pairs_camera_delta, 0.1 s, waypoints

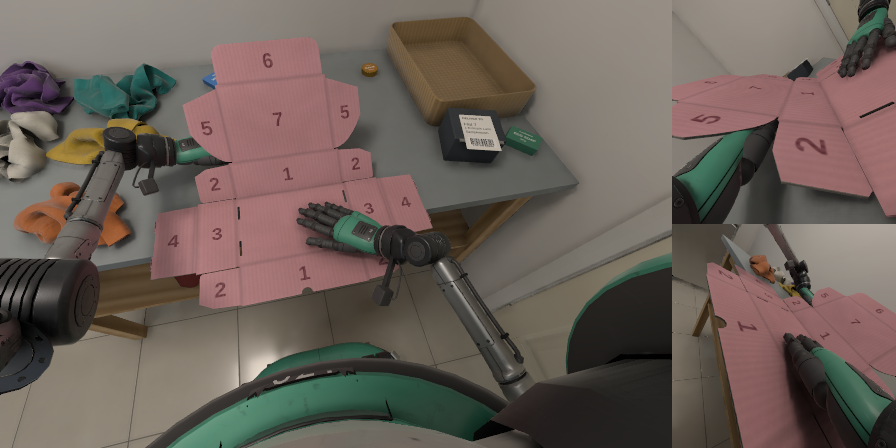R 3 54 606, -26 34 90, -80 -60 -1, 33, tips 55 104 74, 27 146 93, 4 158 96, -18 149 93, -40 122 86. L -245 -131 669, 37 30 88, -82 55 16, 29, tips 54 -104 74, 27 -143 97, 5 -153 102, -17 -145 97, -39 -121 88. Base. Camera 1285, 2 -50 -86

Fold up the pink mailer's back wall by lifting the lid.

R: position x=+1 y=+6 z=+7 rotation rx=-2.1 ry=+1.6 rz=-2.1 grip=-17 thumb thumb_x=+0 thumb_y=+0 thumb_z=+0 index index_x=-1 index_y=-7 index_z=+8 middle middle_x=+0 middle_y=-10 middle_z=+12 ring ring_x=+1 ring_y=-8 ring_z=+9 little little_x=+0 little_y=+1 little_z=-2 | L: position x=+32 y=+64 z=-38 rotation rx=+0.1 ry=+12.3 rz=+17.1 grip=-1 thumb thumb_x=+3 thumb_y=+1 thumb_z=+0 index index_x=+0 index_y=+0 index_z=+0 middle middle_x=+0 middle_y=+1 middle_z=+1 ring ring_x=+0 ring_y=+0 ring_z=+0 little little_x=+0 little_y=-2 little_z=-3 | base forward=+0 left=+0 turn_left=+0.0
